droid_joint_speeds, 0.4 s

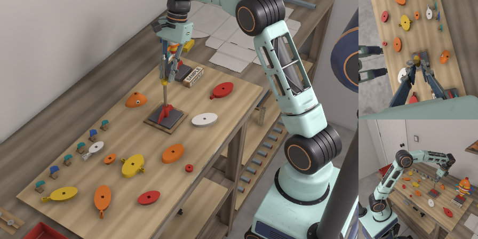R joints 20 35 -5 75 21 80 -120, 554 -138 203, -1 33 -94, 100 -1 -1, 19. Torso joints 353. Base. Camera -76 821 1121, 37 -61 -70, -85 -52 0

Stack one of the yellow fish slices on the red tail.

[-0.03, 0.16, -0.04, 0.21, 0.07, -0.34, -0.15, 0.90, -0.002, 0.000, 0.000, 0.000]
